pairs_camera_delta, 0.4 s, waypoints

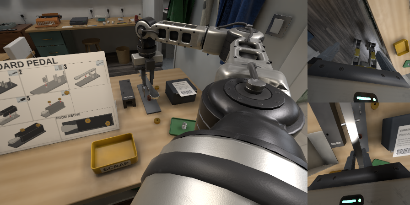R -25 -88 609, 0 77 64, 95 -21 25, 21. L -367 152 32, 0 77 64, 48 -56 67, 110. Base. Head -61 40. Camera 452, 0 -77 -64

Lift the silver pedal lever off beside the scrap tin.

R: position x=-4 y=+94 z=-100 rotation rx=-0.3 ry=-8.8 rz=-7.2 grip=-11 | L: position x=+0 y=+0 z=+0 | base forward=+0 left=+0 turn_left=+0.0
